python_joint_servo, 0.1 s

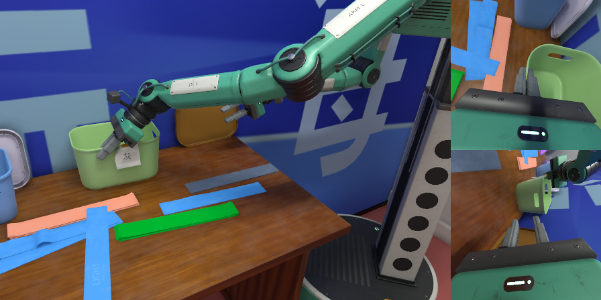R joints 6 -5 -42 85 -1 -24 91, 549 171 148, 70 61 -37, 28 24 93, 29. L joints 45 26 -46 45 4 -47 -106, 811 472 117, 58 44 -69, 65 -76 6, 3. Torso joints 805. Camera 313 1194 593, 20 -86 -48, -97 -25 5
right.servo_j([0.100, -0.079, -0.727, 1.484, -0.012, -0.415, 1.594])
right.gripper.move(0.029)
left.servo_j([0.778, 0.458, -0.801, 0.779, 0.064, -0.829, -1.855])
left.gripper.move(0.003)
torso.move(0.805)

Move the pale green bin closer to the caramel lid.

left.servo_j([0.778, 0.467, -0.801, 0.799, 0.069, -0.851, -1.865])
left.gripper.move(0.000)
